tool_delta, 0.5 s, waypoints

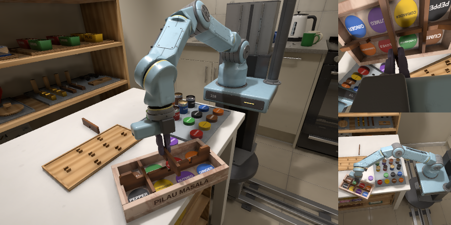R -20 317 407, 8 98 -17, -90 0 -43, 7. Base. Camera 400, -2 46 89, 100 3 0

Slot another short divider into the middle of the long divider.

R498499513501499500493 B500500500
